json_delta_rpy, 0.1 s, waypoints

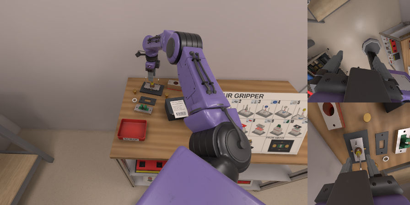R 549 -583 113, 0 0 -100, -42 91 0, 45. L 402 427 509, 0 0 -100, 0 -100 0, 94. Base. Head -50 49. Camera 99 -59 670, 42 -50 -76, -77 -64 0

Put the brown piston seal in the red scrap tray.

{"right": {"position": {"x": -0.2, "y": -0.4, "z": -56.5}, "rotation": {"roll": -0.2, "pitch": -0.1, "yaw": 0.1}}, "left": {"position": {"x": 0.7, "y": -0.3, "z": -0.1}}, "base": {"forward": 0.4, "left": 0.0, "turn_left": 0.0}, "head": {"pan": 0.1, "tilt": 0.0}}
